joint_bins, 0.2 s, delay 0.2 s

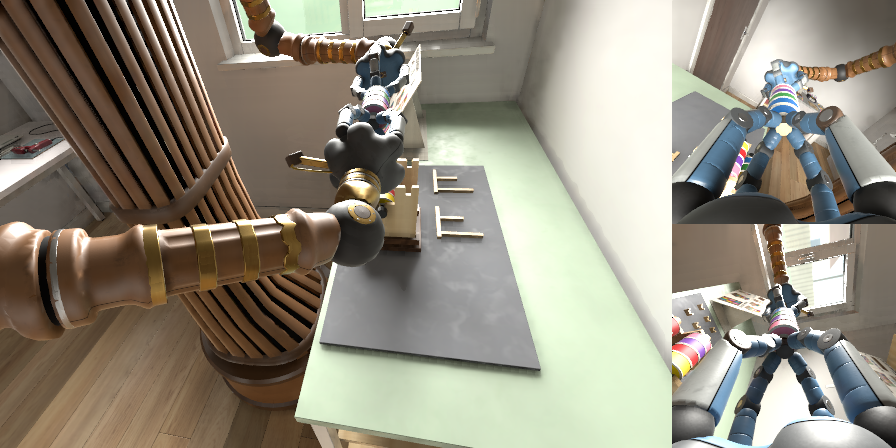R joints 93 57 -129 108 149 -55 -58, 434 -126 335, 4 100 2, 82 -4 56, 21, tips 0 -19 179, 21 -1 178, 1 22 179, -20 0 179. L joints -79 -34 58 110 117 -67 81, 439 35 339, -4 -100 -2, -18 -1 98, 16, tips 0 17 178, 17 -1 178, -1 -18 179, -18 0 179. Torso joints 542. Base. Camera 470 -690 602, -17 73 -66, 99 13 -11

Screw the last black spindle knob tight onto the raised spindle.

128 129 128 128 130 128 152 8 128 128 128 128 128 128 128 128 128 128 128 128 128 128 128 128 128 128 128 1 128 128 128 128 128 128 128 128 128 128 128 128 127 128 128 128
